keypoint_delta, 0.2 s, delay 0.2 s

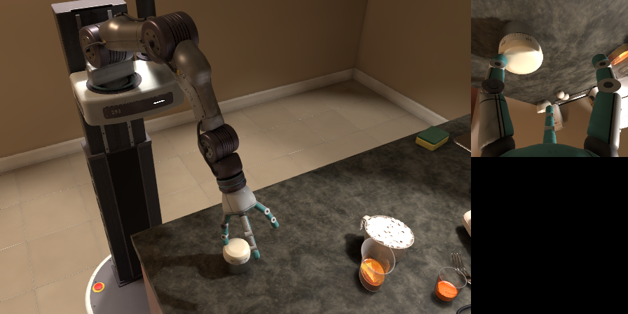R 39 690 617, 31 89 -34, 86 -42 -30, 119, tips 0 -68 124, 59 34 123, -59 34 123. Camera 1696, 0 60 80, 100 -1 0

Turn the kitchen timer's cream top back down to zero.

R502507508500495472514500524t500498499
